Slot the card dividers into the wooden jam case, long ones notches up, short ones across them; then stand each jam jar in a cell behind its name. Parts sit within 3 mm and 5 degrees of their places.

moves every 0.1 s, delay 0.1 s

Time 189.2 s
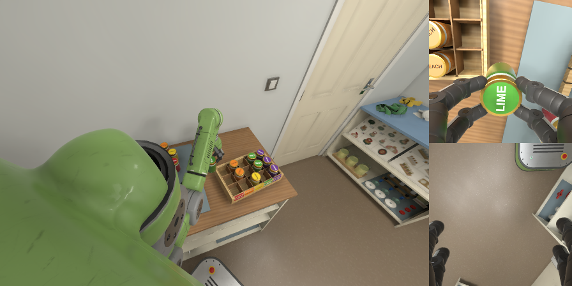C547 R629656235500600500426500567126t518426647i518574647m482574647r482426647e561621213 L504658367499600500410499457031t519524646i518477646m482478646r482524646e483623299 E542547

L555498497
L555498498
L555498498
L555498498
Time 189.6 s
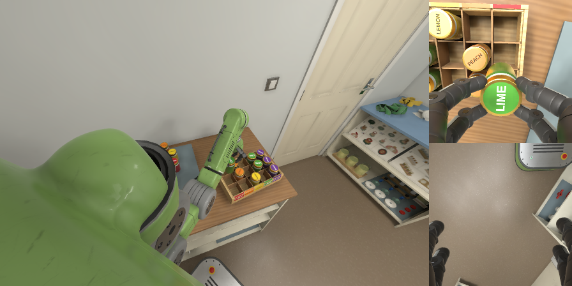C547 R629656235500600500426500567126t518426647i518574647m482574647r482426647e561621213 L527658367499600500410499457031t519524646i518477646m482478646r482524646e493623305 E542547

L555498498
L556497498
L556497497
L554497498
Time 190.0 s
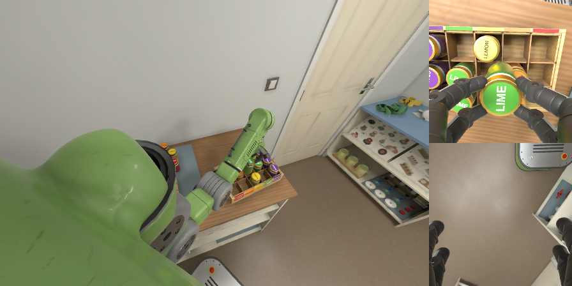C547 R629656235500600500426500567126t518426647i518574647m482574647r482426647e561621212 L551658366499600500410499457031t519524646i518477646m482478646r482524646e507622312 E542547

L545498498
L534497498
L518497499
L505497499
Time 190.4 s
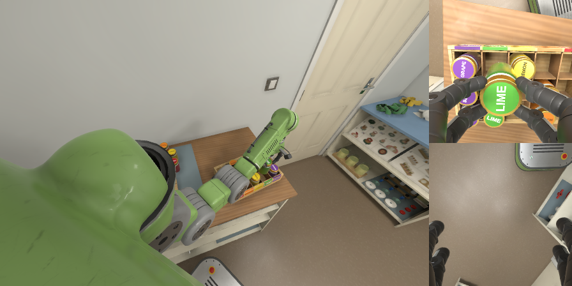C547 R629656235500600500426500567126t518426647i518574647m482574647r482426647e560621212 L569658365499600500410499457031t519524646i518477646m482478646r482524646e516620315 E542547

hold
L498498500
hold
hold
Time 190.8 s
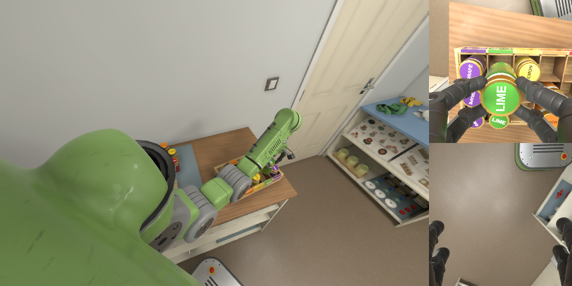C547 R629656235500600500426500567126t518426647i518574647m482574647r482426647e561621213 L570658365500600500410500457031t519524646i518477646m482478646r482524646e517620315 E542547

hold
hold
L498498499
L497498499
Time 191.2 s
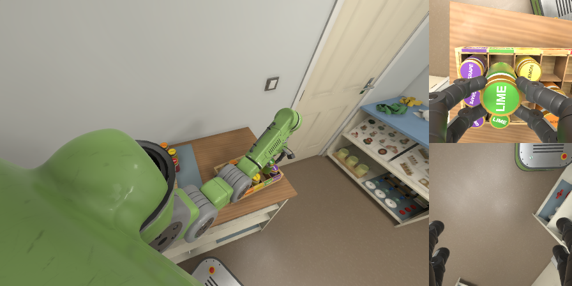C547 R629656235500600500426500567126t518426647i518574647m482574647r482426647e560621212 L570658365500600500410500457031t519524646i518477646m482478646r482524646e516620315 E542547

hold
hold
hold
L499507499
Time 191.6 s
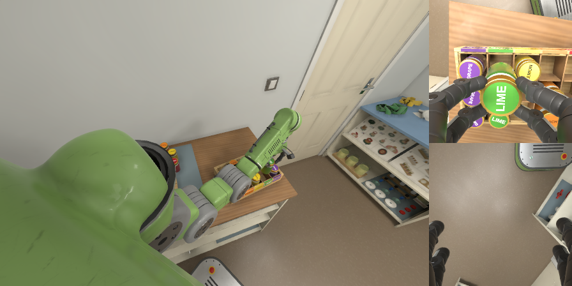C547 R629656235500600500426500567126t518426647i518574647m482574647r482426647e561621212 L569658365500600500410500457031t519524646i518477646m482478646r482524646e516620315 E542547

L499517499499500499500
L499524499i501524491m501523492r501477491
L498526500
L498525499
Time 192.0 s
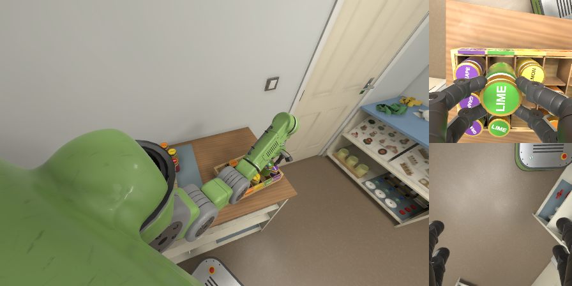C547 R629656235500600500426500567126t518426647i518574647m482574647r482426647e560621212 L569666365501600499410500457031t519524646i518477646m482478646r482524646e515625314 E542547

L499524499
L499525499
L498526499
L498520499
